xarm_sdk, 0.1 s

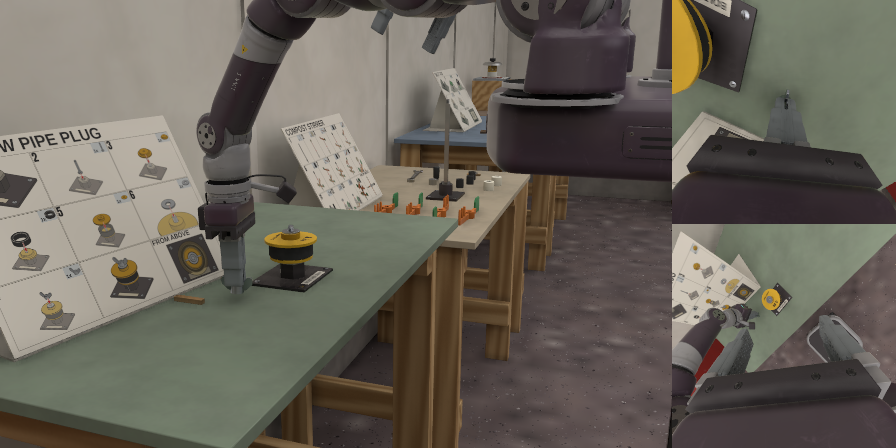R 334 -169 397, 43 3 -90, -57 -76 -30, 94. L 538 47 37, -2 -1 -100, -21 98 0, 3. Base. Camera -20 970 395, 37 -89 -25, -92 -38 -1
right.set_servo_cartesian([333.6, -168.7, 396.7, -161.5, -18.1, -42.6])
right.set_gripper_position(850)
left.set_servo_cartesian([537.9, 46.8, 37.3, -180.0, -1.4, -167.8])
left.set_gripper_position(23)
base.move(0.0, 0.0, 0.0)

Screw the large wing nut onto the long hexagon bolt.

right.set_servo_cartesian([333.1, -168.7, 396.8, -161.6, -18.2, -42.6])
left.set_servo_cartesian([537.8, 46.6, 57.4, -180.0, -1.5, -167.8])
left.set_gripper_position(0)
base.move(-0.1, 0.0, 0.0)
